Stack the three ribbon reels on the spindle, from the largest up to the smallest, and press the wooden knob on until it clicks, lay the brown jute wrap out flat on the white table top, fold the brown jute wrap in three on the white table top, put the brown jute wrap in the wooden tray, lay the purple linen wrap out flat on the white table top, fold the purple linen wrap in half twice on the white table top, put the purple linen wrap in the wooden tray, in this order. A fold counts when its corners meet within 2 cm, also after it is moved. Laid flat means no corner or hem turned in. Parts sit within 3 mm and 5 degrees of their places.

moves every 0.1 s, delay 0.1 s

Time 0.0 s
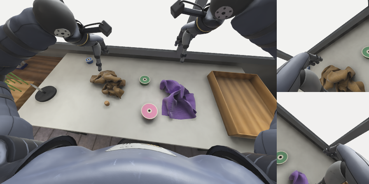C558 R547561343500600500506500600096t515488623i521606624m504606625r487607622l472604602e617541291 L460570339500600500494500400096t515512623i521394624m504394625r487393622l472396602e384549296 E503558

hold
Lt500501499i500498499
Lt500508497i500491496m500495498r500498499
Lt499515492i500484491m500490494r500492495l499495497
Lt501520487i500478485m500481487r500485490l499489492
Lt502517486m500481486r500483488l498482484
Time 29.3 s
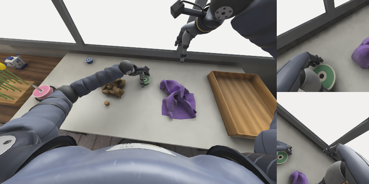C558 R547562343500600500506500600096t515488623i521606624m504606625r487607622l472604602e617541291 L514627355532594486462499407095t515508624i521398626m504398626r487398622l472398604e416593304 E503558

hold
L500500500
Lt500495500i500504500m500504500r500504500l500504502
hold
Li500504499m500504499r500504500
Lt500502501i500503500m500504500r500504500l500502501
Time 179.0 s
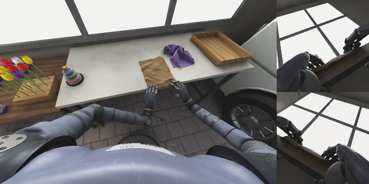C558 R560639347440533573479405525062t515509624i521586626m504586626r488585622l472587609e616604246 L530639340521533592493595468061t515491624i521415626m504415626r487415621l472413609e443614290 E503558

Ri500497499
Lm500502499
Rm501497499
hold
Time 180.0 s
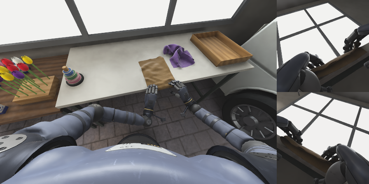C558 R560638347440533573479405525056t515512624i521583625m504584625r488583622l473582609e616604246 L530638340521533592492595468057t515488624i521416625m504417625r487417621l472417609e443614290 E503558

R500499500t500504500m500495500r500495500l500494500 L500498500t500496500i500505500m500505500r500505500l500505500
R500498499t500504500i500495500r500495500l500494500 L500498500499500500500t500496500i500505500m500505500r500505500l500505500
R501498499t500504500i499495500m500495500r500495499l500494500 L500497500t500496500i500505500m500505500r500505500l500505500
R501498500t500504500i499495500m500495500r500494499l500495500 L500497500t500496500i500505500m500505500r500505500l500505500
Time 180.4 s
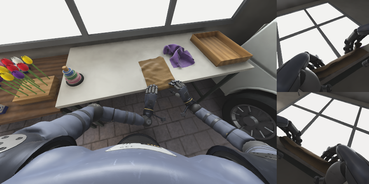C558 R560637347440533573479406525048t515517624i522580625m504580625r487578622l472575609e617604245 L530637340521533592492594468048t515483624i521420625m504421625r487422621l472423609e443614290 E503558

R500497500t499504500i500495500m500495500r500494500l500495500 L500497500t500496500i500505500m500505500r500505500l500505500
R500496500t499504500m500495500r500495500l500495500 L500496500t500496500i500505500m500505500r500505500l500505500
R500496500t500504500i500496500m500495500r500495500l500495500 L500496500t500496500i500505500m500505500r500505500l501505500
R500496500t500504500i500496500m500495500r500494500l500495500 L500496500t500496500i500505500m500505500r500505500l501505500
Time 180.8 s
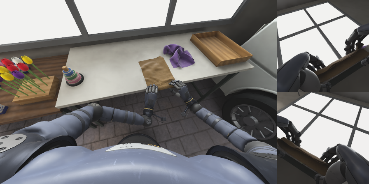C558 R560636347440533573479406525039t515521624i521575625m504575625r487573622l472569609e618603245 L530636340521533592492594467038t515479624i521426625m504426625r487427621l472429609e442614291 E503558

R500496500499500499500t500504500i500496500m500495500r500494500l500495500 L500496500t500496500i500505500m500505500r500505500l500505500
R500497500t500504500i500496500m499495500r500494500l500495500 L500497500t500496500i500505500m500505500r500505500l500505500
R500497500500500500500t500504500i500496500m499495500r500494499l500495500 L500497500499500500500t500496500i500505500m500505500r500505500l500505500
R500497500t500504500i500496500m500495500r500494499l500495500 L500497500t500495500i500505500m500506500r500505500l500505500
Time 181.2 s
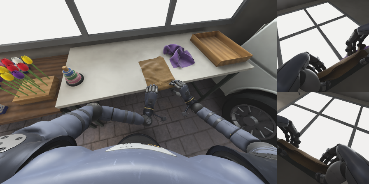C558 R560634347441534573478406526029t515526624i521570625m504569625r487567622l472562609e619602244 L530634340521533592492594467027t515474624i521432625m504432626r487433622l472435609e442613291 E503558

R500497500t500505500i500496500m500494500r500494500l500495500 L500497500t500495500i500505500m500506500r500505500l500505500
R500497500t500505500i500496500m500494500r500495500l500495500 L500498500t500495500i500505500m500506500r500505500l500505500
R500498500t500505500i500496500m500494500r500495500l500495500 L500498500t499495500i500506500m500506500r500505500l500505500
R500498500t500505500i500496500m500494499r500494499l500495500 L499498500t499495500i500506500m500507499r500506500l500505500
